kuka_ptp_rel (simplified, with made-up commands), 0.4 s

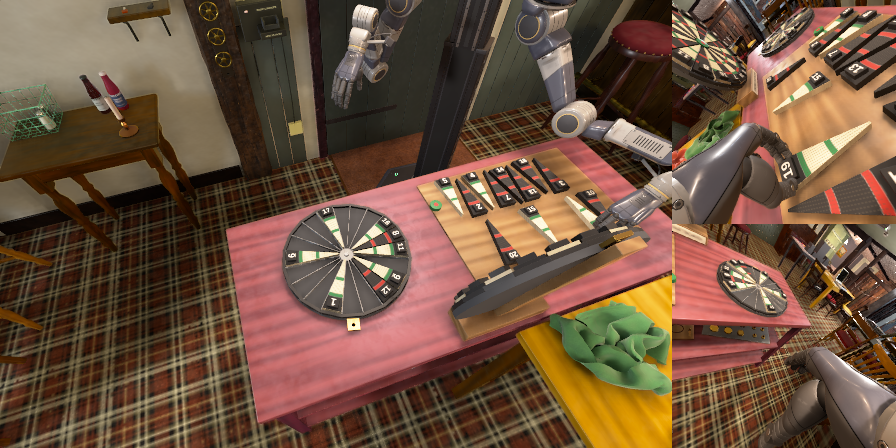R joints 91 21 -70 142 31 -107 4, 335 -266 184, 0 0 -100, 100 0 0, 96, tips 15 -12 123, 21 106 124, 4 106 125, -13 107 122, -28 104 102. L joints 63 53 9 39 29 -100 -101, 374 616 44, 0 0 -100, -81 58 0, 26, tips 15 -25 124, 24 -66 126, 6 -67 125, -10 -40 61, -21 -40 55. Torso joints 601. Base. Camera 1264 217 887, -49 -30 -82, -49 87 -3

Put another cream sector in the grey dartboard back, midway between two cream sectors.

L: PTP_REL {A1 -0.64, A2 0.33, A3 0.29, A4 3.85, A5 0.22, A6 -3.08, A7 2.94}
L: GRIP(11.6)
L: SET_ring({ring_x 0.2, ring_y -0.8, ring_z -4.1})
L: SET_little({little_x -0.8, little_y -0.5, little_z -2.6})
